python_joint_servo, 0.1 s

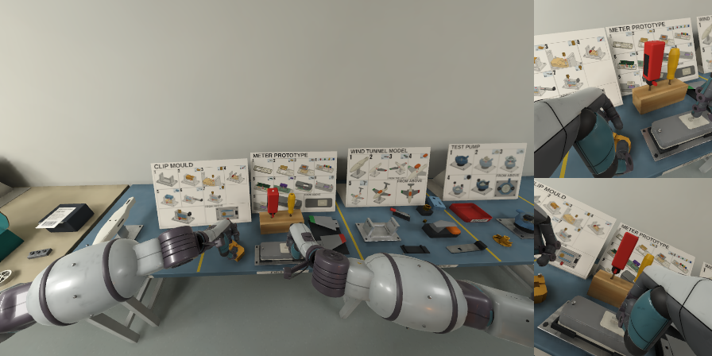R joints 44 55 -71 135 -6 -70 87, 516 -107 76, 32 17 -93, 94 0 33, 0, tips 30 55 100, 26 58 153, 9 55 93. L joints 45 58 -63 132 27 -57 84, 509 95 87, 0 -43 -90, -100 0 0, 12, tips 24 -35 133, 26 -81 136, 9 -54 93. Torso joints 554. Base. Camera 136 -3 688, 79 -3 -61, -4 -100 0
right.servo_j([0.761, 0.961, -1.243, 2.362, -0.113, -1.218, 1.516])
right.gripper.move(0.000)
right.move_thumb(0.030, 0.055, 0.100)
right.move_index(0.026, 0.058, 0.153)
right.move_middle(0.009, 0.055, 0.093)
left.servo_j([0.792, 1.020, -1.098, 2.306, 0.465, -1.003, 1.458])
left.gripper.move(0.012)
left.move_thumb(0.024, -0.035, 0.133)
left.move_index(0.026, -0.081, 0.136)
left.move_middle(0.009, -0.054, 0.093)
torso.move(0.554)
base.move(0.000, 0.000, 0.000)

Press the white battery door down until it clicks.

right.servo_j([0.801, 0.969, -1.244, 2.394, -0.070, -1.251, 1.506])
right.move_index(0.025, 0.058, 0.153)
left.move_thumb(0.024, -0.036, 0.133)
left.move_index(0.026, -0.081, 0.135)
left.move_middle(0.008, -0.054, 0.093)
